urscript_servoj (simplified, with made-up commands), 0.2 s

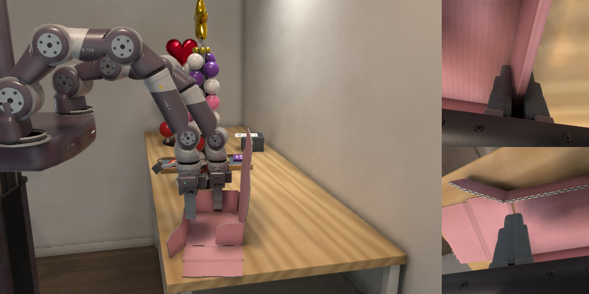R joints -9 39 41 75 0 24 9, 469 -124 96, 1 0 -100, -1 100 0, 0. L joints -10 71 12 66 1 31 10, 535 107 31, 0 -1 -100, -2 100 -1, 15. Torso joints 788. Base. Camera 584 -1219 572, -3 97 -25, 100 2 -1
right: servoj([-0.1597, 0.6764, 0.7143, 1.3082, -0.0066, 0.4272, 0.1564])
right: rq_move(255)
left: servoj([-0.1675, 1.2314, 0.2170, 1.1511, 0.0145, 0.5428, 0.1797])
left: rq_move(215)
set_torso([0.788])
set_base([0.000, 0.000, 0.0000])

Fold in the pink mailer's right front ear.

right: servoj([-0.1767, 0.5445, 0.7742, 1.4466, -0.0044, 0.3732, 0.1716])
right: rq_move(254)
left: servoj([-0.1656, 1.2355, 0.2152, 1.1465, 0.0144, 0.5459, 0.1780])
left: rq_move(243)
set_base([0.000, 0.000, 0.0006])
